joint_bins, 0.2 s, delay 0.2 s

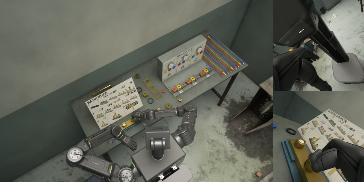R joints 40 47 -68 117 21 -40 47, 488 -62 76, 22 26 -94, 79 52 33, 0, tips 32 36 66, 15 38 104, 5 34 54, -9 32 49, -19 31 46. L joints 116 44 -118 133 136 -62 -86, 263 100 220, 1 0 -100, 89 45 1, 78, tips 12 7 104, 18 -82 106, 4 -85 105, -10 -85 102, -24 -85 87. Torso joints 790. Base. Camera -209 191 1692, 48 -22 -85, -53 -85 -8

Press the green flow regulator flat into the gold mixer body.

125 126 128 124 125 131 129 0 128 128 128 128 128 128 128 128 128 128 128 128 128 128 128 128 128 128 127 128 128 128 245 128 128 128 128 128 128 128 128 128 128 128 128 128 128 128 128 128 128 128
